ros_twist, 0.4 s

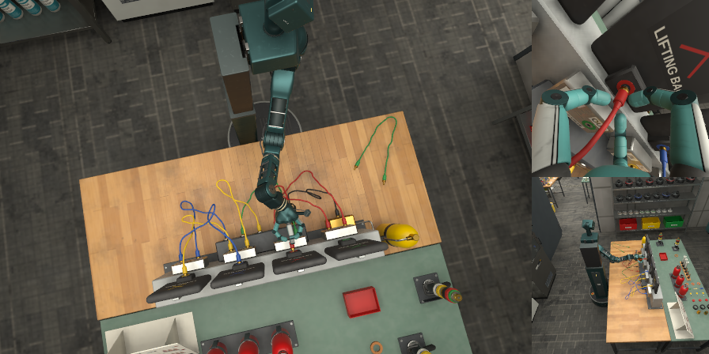R -38 -672 262, 0 -95 -33, -87 -16 47, 31, tips 0 -24 136, 19 11 135, -22 12 136. Base. Camera -122 -563 1482, 3 14 -99, 98 -22 0

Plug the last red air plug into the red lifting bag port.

twist: {linear: {x: 0.000, y: 0.000, z: 0.000}, angular: {x: 0.00, y: 0.00, z: 0.00}}
gripper: {position: 0.022}
thumb: {thumb_x: 0.000, thumb_y: 0.013, thumb_z: 0.000}
index: {index_x: -0.010, index_y: -0.004, index_z: 0.001}
middle: {middle_x: 0.010, middle_y: -0.004, middle_z: 0.000}
cmd_vel: {linear: {x: 0.000, y: 0.000}, angular: {z: 0.000}}
